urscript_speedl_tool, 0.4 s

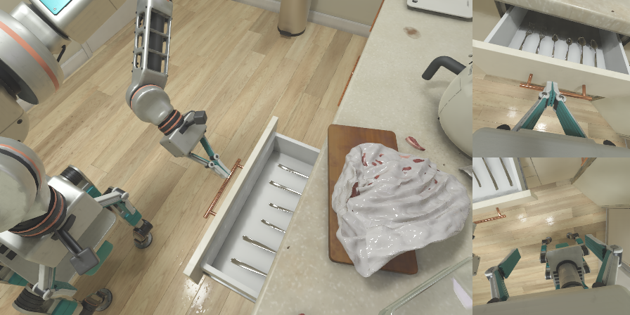R -251 506 120, 0 100 0, -46 0 -89, 144. L -43 649 350, 63 71 -33, -46 -1 -89, 0. Camera 729, -1 85 52, 100 1 0

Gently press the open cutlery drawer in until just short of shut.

speedl(in_tool([0.000, 0.000, 0.000, 0.00, 0.00, 0.00]), a=5) # right
rq_move(0) # right
speedl(in_tool([0.053, 0.000, 0.053, 0.00, 0.00, 0.00]), a=5) # left
rq_move(254) # left
